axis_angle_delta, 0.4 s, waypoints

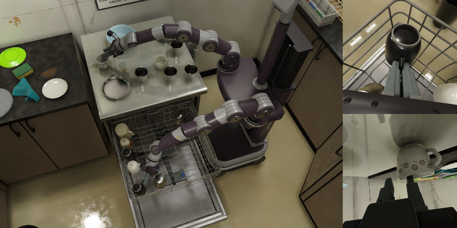R 739 -426 929, 70 -38 -61, 47 88 0, 27. L 720 262 601, 49 42 -77, 54 -83 -12, 8. Base. Camera 753 857 2241, -16 -50 -85, -95 31 0

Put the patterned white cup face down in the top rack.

right position: 1.4 -0.8 -1.2; rotation: 0.34 -0.34 0.88 0.9
left position: 0.0 0.1 0.1; rotation: -0.21 -0.98 0.06 0.7; gripper: 0.0
base: 0.0 0.0 0.0
